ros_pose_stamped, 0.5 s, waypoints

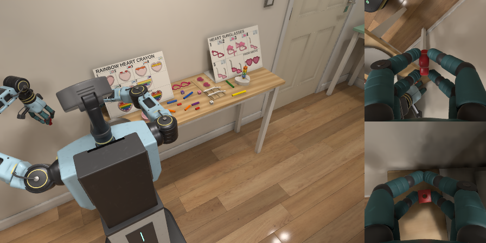R 676 -29 45, 64 -19 -75, -9 -98 18, 0, tips 19 -8 127, 19 4 126, -19 14 130, -19 -17 131. L 471 211 202, 13 -12 -98, 69 72 0, 8, tips 18 10 131, 19 -14 131, -19 -13 130, -19 11 131. Base. Camera -567 -2 923, 66 -32 -68, -47 -88 -4
right_pose: {position: {x: 0.6762, y: -0.0290, z: 0.0446}, orientation: {x: 0.935, y: -0.013, z: 0.342, w: 0.098}}
right_gripper: {position: 0.0000}
right_thumb: {thumb_x: 0.0186, thumb_y: -0.0081, thumb_z: 0.1272}
right_index: {index_x: 0.0186, index_y: 0.0038, index_z: 0.1258}
right_middle: {middle_x: -0.0186, middle_y: 0.0138, middle_z: 0.1301}
right_ring: {ring_x: -0.0186, ring_y: -0.0169, ring_z: 0.1307}
left_pose: {position: {x: 0.4711, y: 0.2108, z: 0.2025}, orientation: {x: 0.372, y: 0.924, z: -0.032, w: 0.081}}
left_gripper: {position: 0.0077}
left_thumb: {thumb_x: 0.0184, thumb_y: 0.0104, thumb_z: 0.1309}
left_index: {index_x: 0.0186, index_y: -0.0135, index_z: 0.1310}
left_middle: {middle_x: -0.0186, middle_y: -0.0134, middle_z: 0.1303}
left_ring: {ring_x: -0.0186, ring_y: 0.0114, ring_z: 0.1308}
base: {forward: 0.0000, left: 0.0000, turn_left: 0.000}

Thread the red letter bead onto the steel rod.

right_pose: {position: {x: 0.6108, y: 0.0138, z: 0.1067}, orientation: {x: 0.934, y: -0.008, z: 0.343, w: 0.097}}
right_thumb: {thumb_x: 0.0186, thumb_y: -0.0038, thumb_z: 0.1252}
right_index: {index_x: 0.0186, index_y: -0.0025, index_z: 0.1222}
right_middle: {middle_x: -0.0186, middle_y: -0.0062, middle_z: 0.1211}
right_ring: {ring_x: -0.0186, ring_y: 0.0043, ring_z: 0.1207}
left_pose: {position: {x: 0.4709, y: 0.2110, z: 0.2026}, orientation: {x: 0.372, y: 0.924, z: -0.032, w: 0.082}}
left_gripper: {position: 0.0000}
left_thumb: {thumb_x: 0.0189, thumb_y: 0.0005, thumb_z: 0.1264}
left_index: {index_x: 0.0186, index_y: 0.0043, index_z: 0.1230}
left_middle: {middle_x: -0.0186, middle_y: 0.0028, middle_z: 0.1225}
left_ring: {ring_x: -0.0186, ring_y: -0.0051, ring_z: 0.1235}
base: {forward: 0.0000, left: 0.0001, turn_left: 0.000}
